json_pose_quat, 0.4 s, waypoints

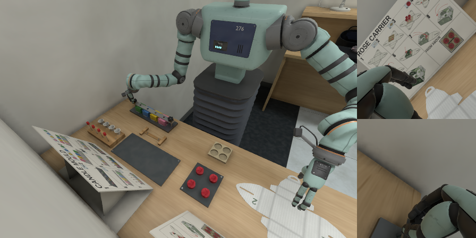R 299 -485 874, 0 -1 -100, -33 -94 1, 13, tips 14 28 104, 17 51 105, 4 58 107. L 450 400 982, 0 0 -100, -100 0 0, 81, tips 13 10 103, 18 -89 104, 3 -89 105. Base. Camera 813 236 1467, -60 -43 -67, -56 83 -3
{"right": {"position": [0.299, -0.485, 0.874], "rotation": [0.004, 0.986, -0.167, -0.001], "gripper": 0.013, "thumb": [0.014, 0.028, 0.104], "index": [0.017, 0.051, 0.105], "middle": [0.004, 0.058, 0.107]}, "left": {"position": [0.450, 0.400, 0.982], "rotation": [0.001, 0.707, -0.707, -0.001], "gripper": 0.081, "thumb": [0.013, 0.010, 0.103], "index": [0.018, -0.089, 0.104], "middle": [0.003, -0.089, 0.105]}, "base": [0.000, 0.000, 0.000]}

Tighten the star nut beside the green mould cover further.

{"right": {"rotation": [0.001, 0.986, -0.165, -0.002], "gripper": 0.000, "thumb": [0.013, 0.027, 0.105], "index": [0.018, 0.052, 0.105], "middle": [0.003, 0.044, 0.102]}, "left": {"position": [0.449, 0.400, 0.982], "rotation": [0.000, 0.707, -0.707, 0.000]}, "base": [0.000, 0.000, -0.001]}
